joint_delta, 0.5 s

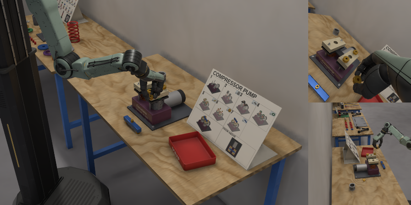R joints 8 11 101 36 -98 -62, 553 57 215, -1 1 -100, 44 90 0, 18, tips 19 37 148, 31 75 149, 7 72 149, -14 52 67. Torso joints 829. Base. Camera 1029 -1315 1103, -27 80 -54, 95 31 -1

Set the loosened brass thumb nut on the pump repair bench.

R512456408437723584485t502517495i498489496m500495498r500500500 B500500500
